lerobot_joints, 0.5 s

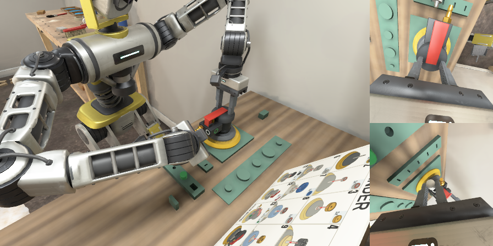R joints 77 40 -88 100 -54 57 -22, 389 -8 868, -28 74 -61, -81 16 56, 19. L joints 130 32 -129 112 118 -66 141, 395 137 914, 0 0 -100, -98 20 0, 42. Torso joints 318. Base. Camera 639 -371 1289, -50 60 -63, 78 63 -1
{"right_j1.pos": 77.2, "right_j2.pos": 40.2, "right_j3.pos": -87.5, "right_j4.pos": 99.6, "right_j5.pos": -53.6, "right_j6.pos": 57.3, "right_j7.pos": -21.7, "right_grip.pos": 17, "left_j1.pos": 130.2, "left_j2.pos": 32.0, "left_j3.pos": -128.9, "left_j4.pos": 112.3, "left_j5.pos": 117.8, "left_j6.pos": -66.1, "left_j7.pos": 141.3, "left_grip.pos": 38, "t1.pos": 318.1, "forward.pos": 0.0, "left.pos": 0.0, "turn_left.pos": 0.0}

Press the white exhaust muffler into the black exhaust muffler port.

{"right_j1.pos": 73.5, "right_j2.pos": 38.4, "right_j3.pos": -85.0, "right_j4.pos": 93.9, "right_j5.pos": -45.5, "right_j6.pos": 60.4, "right_j7.pos": -22.2, "right_grip.pos": 10, "left_j1.pos": 129.6, "left_j2.pos": 31.8, "left_j3.pos": -129.3, "left_j4.pos": 112.5, "left_j5.pos": 117.1, "left_j6.pos": -65.2, "left_j7.pos": 141.6, "left_grip.pos": 38, "t1.pos": 317.6, "forward.pos": 0.0, "left.pos": 0.0, "turn_left.pos": 0.0}
